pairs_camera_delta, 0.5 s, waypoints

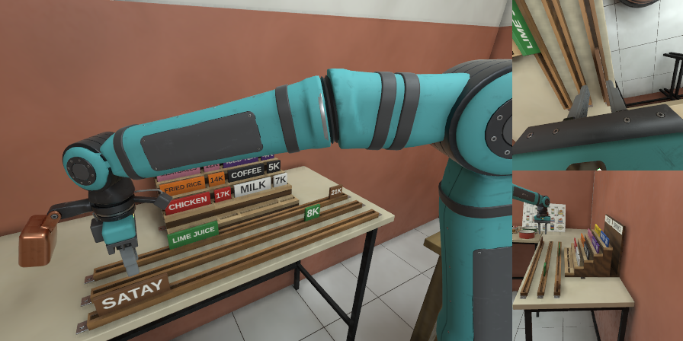R -253 188 510, 2 91 41, 45 35 -82, 32. Base. Camera 463, -2 -92 -40

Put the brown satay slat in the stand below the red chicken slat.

position x=-5 y=+27 z=-4 rotation rx=-0.3 ry=-0.1 rz=+0.2 | base forward=+0 left=+0 turn_left=+0.0
